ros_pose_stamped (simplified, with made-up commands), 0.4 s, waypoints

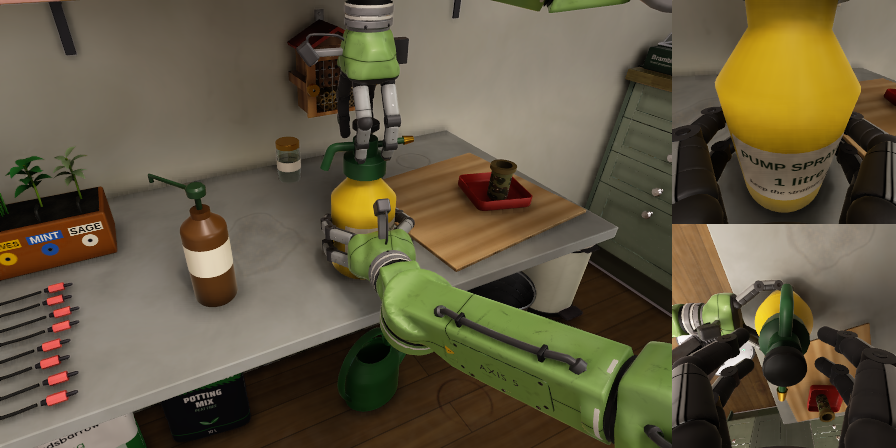R 591 54 225, 0 -1 -100, 86 -50 0, 69, tips 19 -43 147, 18 42 146, -18 42 146, -18 -42 147. L 592 54 73, 83 -52 -20, -53 -85 0, 91, tips 18 55 147, 18 -52 147, -18 -52 147, -18 54 147. Base. Camera 185 495 479, 60 -57 -56, -69 -73 0
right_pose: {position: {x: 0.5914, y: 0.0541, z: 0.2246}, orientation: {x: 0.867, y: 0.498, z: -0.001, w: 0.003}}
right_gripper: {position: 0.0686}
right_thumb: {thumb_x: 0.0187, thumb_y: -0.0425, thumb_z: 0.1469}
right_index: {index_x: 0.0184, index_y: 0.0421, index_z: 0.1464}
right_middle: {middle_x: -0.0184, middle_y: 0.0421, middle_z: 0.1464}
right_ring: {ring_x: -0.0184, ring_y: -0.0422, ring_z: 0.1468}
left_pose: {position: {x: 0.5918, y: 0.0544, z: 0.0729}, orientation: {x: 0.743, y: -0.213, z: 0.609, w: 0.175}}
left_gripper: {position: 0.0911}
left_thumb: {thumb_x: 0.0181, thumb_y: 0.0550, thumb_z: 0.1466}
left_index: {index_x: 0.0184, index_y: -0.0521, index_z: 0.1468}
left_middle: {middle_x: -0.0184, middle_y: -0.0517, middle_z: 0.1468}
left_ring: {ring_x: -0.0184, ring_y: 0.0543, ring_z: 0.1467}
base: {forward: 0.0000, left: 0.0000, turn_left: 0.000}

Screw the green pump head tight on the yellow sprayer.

right_pose: {position: {x: 0.5919, y: 0.0541, z: 0.1932}, orientation: {x: 0.849, y: 0.528, z: -0.002, w: 0.003}}
right_gripper: {position: 0.0469}
right_thumb: {thumb_x: 0.0187, thumb_y: -0.0305, thumb_z: 0.1469}
right_index: {index_x: 0.0184, index_y: 0.0302, index_z: 0.1464}
right_middle: {middle_x: -0.0184, middle_y: 0.0302, middle_z: 0.1464}
right_ring: {ring_x: -0.0184, ring_y: -0.0303, ring_z: 0.1468}
left_pose: {position: {x: 0.5918, y: 0.0542, z: 0.0725}, orientation: {x: 0.743, y: -0.213, z: 0.609, w: 0.176}}
left_gripper: {position: 0.0765}
left_thumb: {thumb_x: 0.0180, thumb_y: 0.0210, thumb_z: 0.1436}
left_index: {index_x: 0.0194, index_y: 0.0009, index_z: 0.1328}
left_middle: {middle_x: -0.0174, middle_y: 0.0034, middle_z: 0.1328}
left_ring: {ring_x: -0.0174, ring_y: -0.0066, ring_z: 0.1317}
base: {forward: -0.0001, left: 0.0000, turn_left: 0.000}
